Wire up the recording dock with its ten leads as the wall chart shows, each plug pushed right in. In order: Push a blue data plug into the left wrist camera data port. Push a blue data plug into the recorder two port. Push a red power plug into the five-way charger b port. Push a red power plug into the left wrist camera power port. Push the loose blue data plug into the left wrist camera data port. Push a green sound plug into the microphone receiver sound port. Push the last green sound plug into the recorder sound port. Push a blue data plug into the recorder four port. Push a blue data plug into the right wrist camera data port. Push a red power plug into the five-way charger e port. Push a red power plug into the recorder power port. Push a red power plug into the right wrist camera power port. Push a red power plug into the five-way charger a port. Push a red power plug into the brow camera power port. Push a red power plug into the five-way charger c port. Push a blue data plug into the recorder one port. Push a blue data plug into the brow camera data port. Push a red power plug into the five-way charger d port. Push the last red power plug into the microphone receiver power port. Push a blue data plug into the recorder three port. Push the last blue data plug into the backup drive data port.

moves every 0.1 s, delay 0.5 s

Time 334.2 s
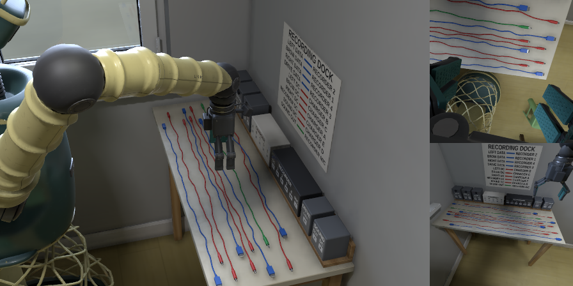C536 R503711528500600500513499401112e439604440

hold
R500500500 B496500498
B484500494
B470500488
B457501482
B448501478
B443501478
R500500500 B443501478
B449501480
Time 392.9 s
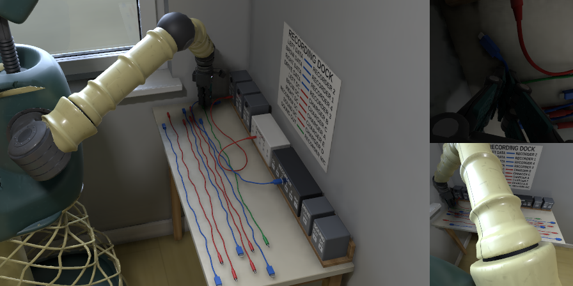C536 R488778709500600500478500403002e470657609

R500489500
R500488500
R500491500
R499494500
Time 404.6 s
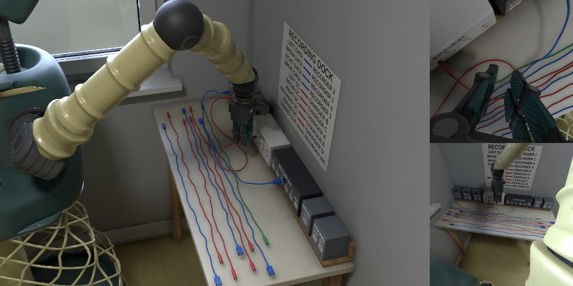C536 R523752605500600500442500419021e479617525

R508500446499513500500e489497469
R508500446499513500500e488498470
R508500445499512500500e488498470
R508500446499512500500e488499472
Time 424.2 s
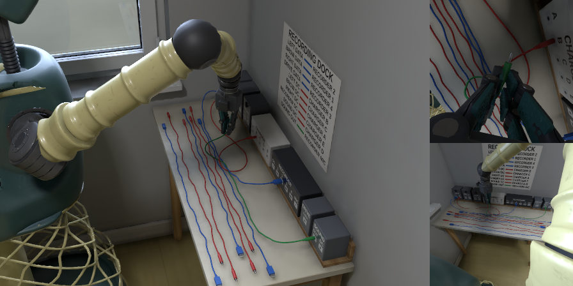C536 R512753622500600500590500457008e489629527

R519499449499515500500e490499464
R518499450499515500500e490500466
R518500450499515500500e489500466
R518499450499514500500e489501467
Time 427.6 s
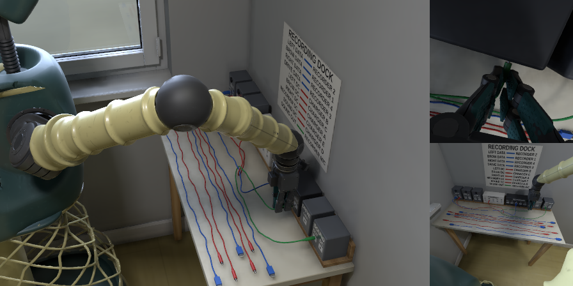C536 R551769543500600500526500404008e484638476

R510501502
R508501502
R508501502
hold
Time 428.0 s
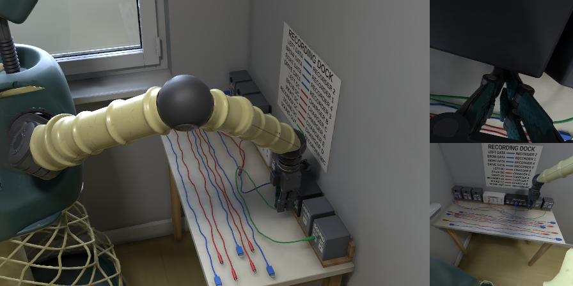C536 R552769543499600500526500404008e485639477

hold
hold
R504500500e499501497
R501500500500500498511e498500496
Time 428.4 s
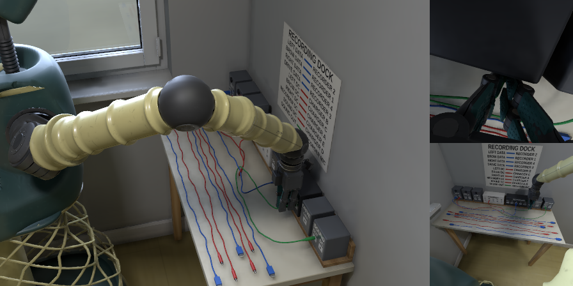C536 R553769543499600500527500404008e486640478

R500500500e498499498
Re499499500
hold
R499497500
R497487499
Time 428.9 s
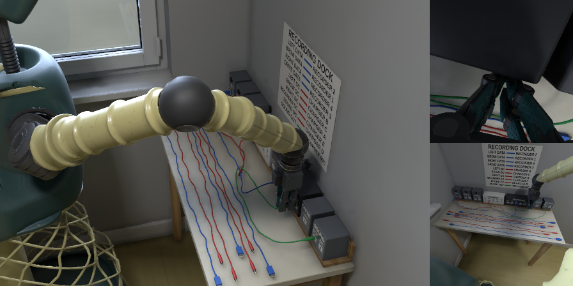C536 R553769543499600500527500404008e485640477

R494476498
R492467496500502500500
R490465494500505500509e481484486
R491474488500511500500
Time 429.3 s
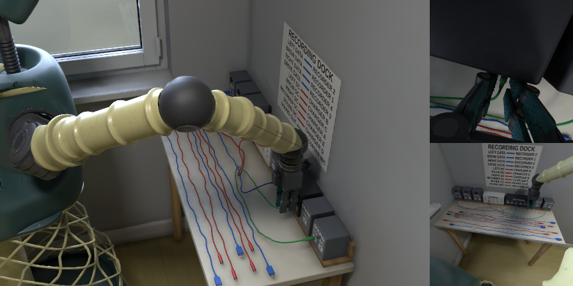C536 R554769544500600500527500404019e485640477

R493487482500516501500
R495495481500519501500
R495498481500519500500
R494498481500519500500e490493494
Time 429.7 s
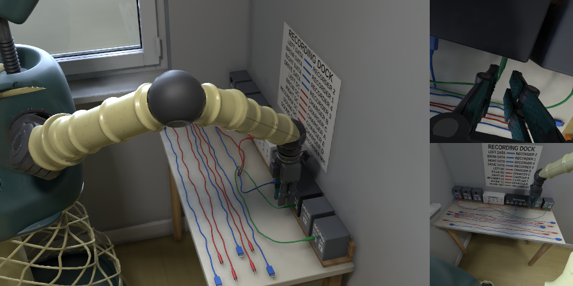C536 R551758542501600500524500403019e480635474

R495498480499519500500e490493494
R495499480499519501500
R495499481500519501500
R494498481500519500500
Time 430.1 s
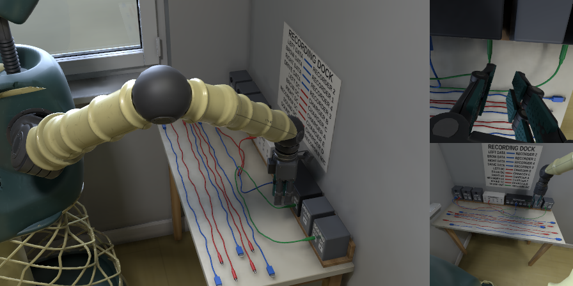C536 R548753535500600500501500400028e473629469

R494498480499519500500
R494499480499519500500e490492497
R493500481500519500500
R492500480500519500500
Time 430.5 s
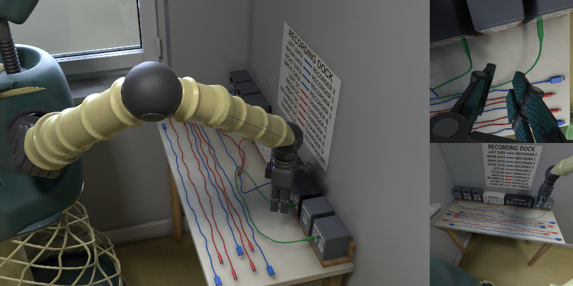C536 R546753526500600500472500404028e469626467

R493500480500519500500
R493500481499518500500
R492500479499519500500e491492499
R492500479500519500500
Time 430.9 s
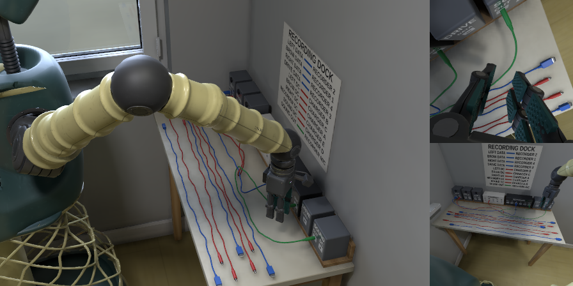C536 R544752517500600500446500416028e464622466

R492502480500519500500
R492505480500519500500
R492509481500518500500
R493518483499516500500e504501504
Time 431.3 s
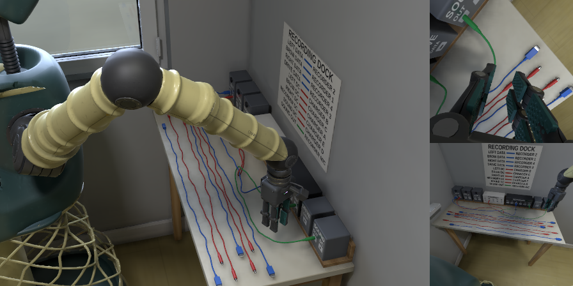C536 R541753508500600500425500434028e460618466

R495526487499512500500
R497532493500506500500
R498532498500502500500
R499526500
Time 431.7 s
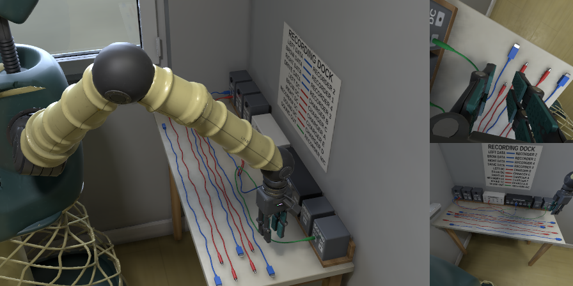C536 R537754499500600500409500459028e456615465

R500517500e511509501
R499510500
R499506500
hold
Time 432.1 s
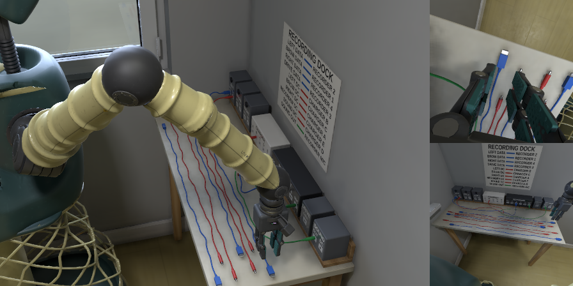C536 R535766495500600500404500473028e460617467

hold
hold
hold
R502506501500500500494
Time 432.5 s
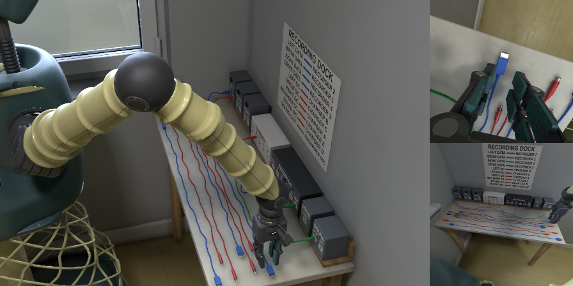C536 R535773494500600500404500473028e466621468

R504513502
R504515501
R502512501
R500508501
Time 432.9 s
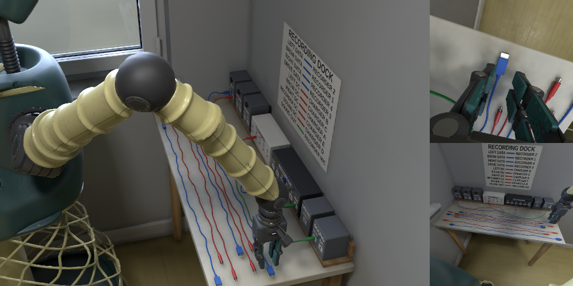C536 R535774494500600500404500473028e466622469

R499504501
hold
R500502500
R500502500500500500478
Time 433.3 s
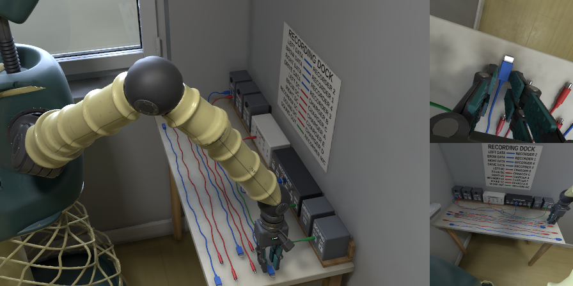C536 R537779495500600500404500473022e470625470

hold
hold
hold
hold
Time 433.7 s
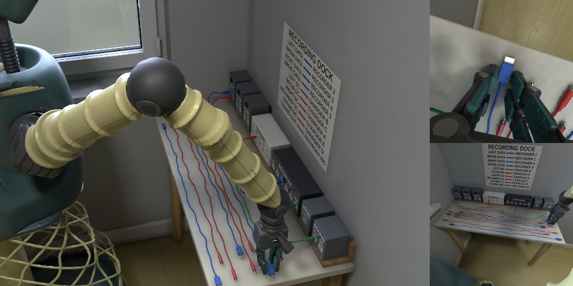C536 R537780495500600500404500473022e471626470

hold
R500492501e494497496
R500480501500499500500e487491493
R499464500500495500500e478485489
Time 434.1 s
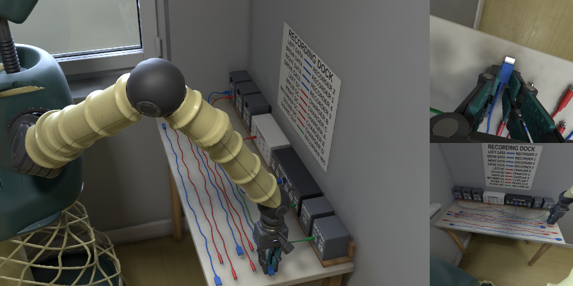C536 R537780495500600500404500473015e471626470

R499455501500491500500e473483487
R500455505500487500500e474485487
R501460510499484501500e479489489
R502471515499482501500
R502482519500482501500
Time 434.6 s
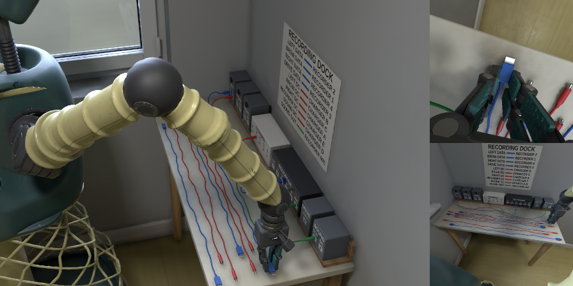C536 R537777495500600500404500472015e468624469

R502491523500482500500
R502496524500482500500
R502499525500482500500e508507499
R502499525501482500500
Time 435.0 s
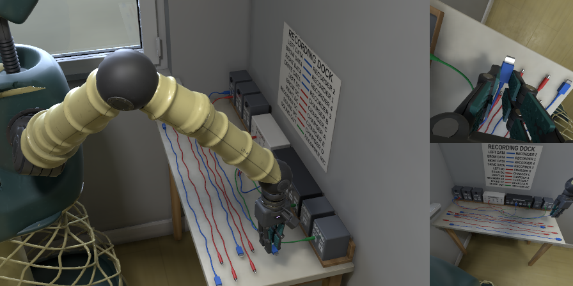C536 R537759497501600500411500455015e458618463

R502500525501482500500
R502500525500482500500
R502499527500482500500e510507503
R502499526501482500500
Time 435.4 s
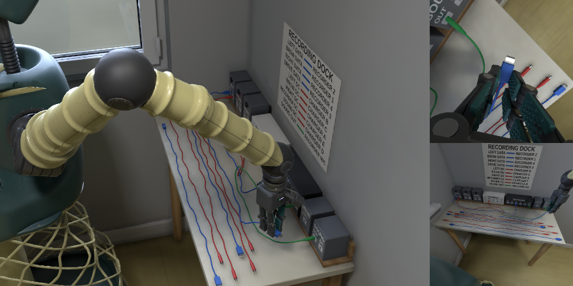C536 R538754506500600499426500433015e458618464

R502500524501482500500
R502500525500482500500
R501500526500482500500e511507506
R501499526500482500500e511508504
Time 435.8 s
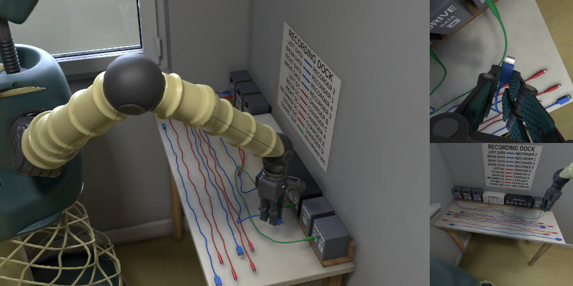C536 R539754516500600499447500415015e462620465

R502500524501482500500
R502501525501482500500
R502503526500482500500
R502507526500482499500
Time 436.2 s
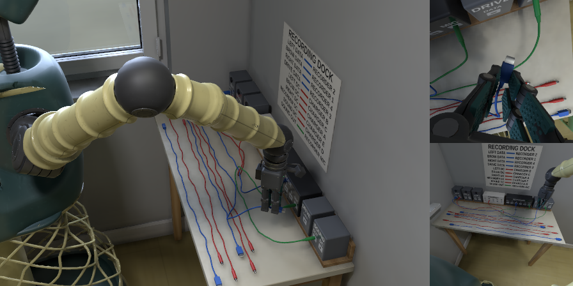C536 R540754527500600500472500404015e466623467

R504515523501485499500e516513511
R504523519501488500500e519517511
R504528514501492500500e519516513
R504528510500496500500e517514513
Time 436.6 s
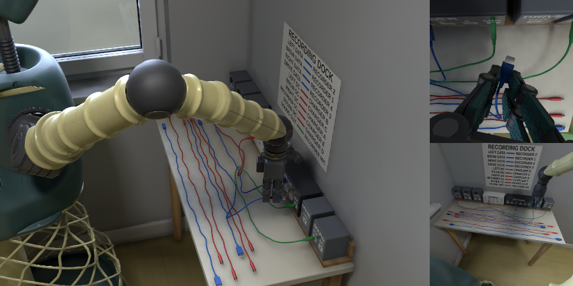C536 R541754538500600500499500400015e471626470

R506519508500498499500
R508511505
R507504503
R504501502500500500500
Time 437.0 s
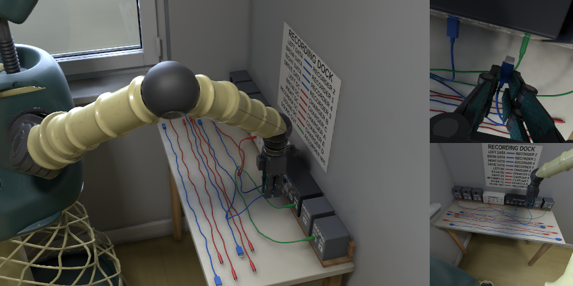C536 R542760548500600500522500402015e479631476

hold
hold
hold
hold
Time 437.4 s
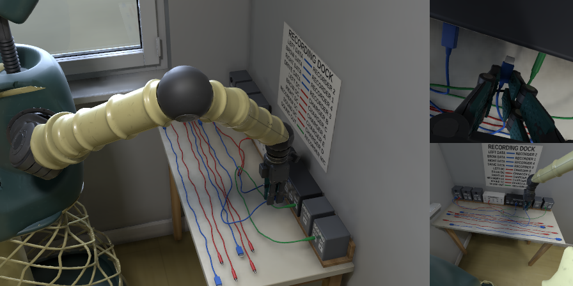C536 R545769551500600500526500404015e484636481

R501499500
R503499501
R505500502
R505500502500499500500
R505499502
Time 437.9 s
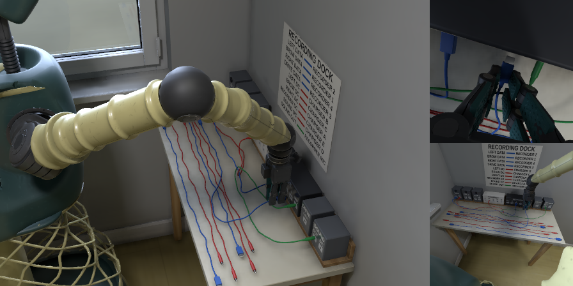C536 R546769552500600500526500404015e485636482

R505499502
R505500502
R506500502
R507500502
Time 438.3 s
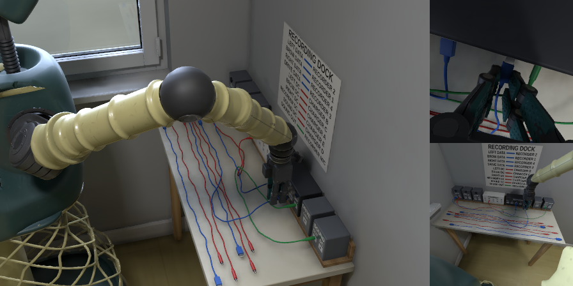C536 R548769552500600500526500404015e486637482

R508500502
R509500502
R507500502
R508500502
